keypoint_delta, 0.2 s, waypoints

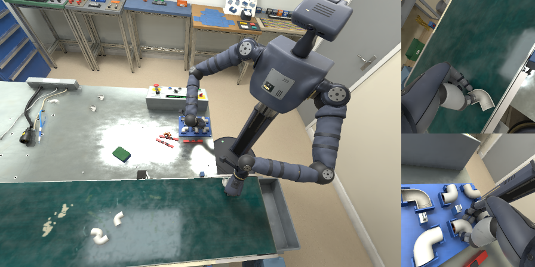R 92 972 693, -4 100 0, 69 3 73, 23, tips 15 27 124, 24 64 125, 6 65 125, -10 40 63, -21 39 57. L 250 859 247, 10 97 20, 38 -23 90, 1, tips 15 -35 124, 16 -58 126, 7 -44 74, -10 -40 66, -21 -39 59. Base. Camera 1011, 11 83 55, 99 -13 0

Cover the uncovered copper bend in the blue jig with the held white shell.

R502480493483498509496500509t500497500i500504500m500504500r500500500l499500501 L500501499499501496502499504t500495500i501506500m500500500r500500500l501500499 B500500500
